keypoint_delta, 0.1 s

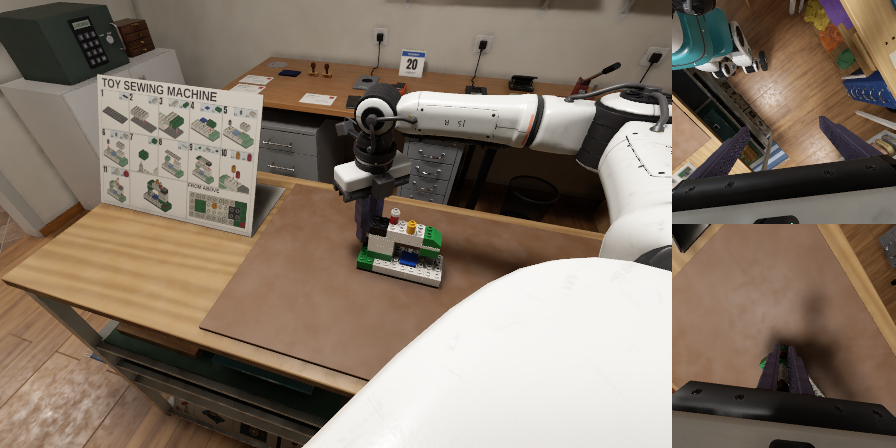R 63 456 463, 0 100 1, 90 0 44, 14. L -454 96 -146, 0 100 0, -73 0 -68, 128. Base. Head -43 43. Camera 1371, 0 68 73, 100 0 0

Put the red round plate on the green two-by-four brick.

R500510501508500502492500494 L500500503499500499499500499 B500500500
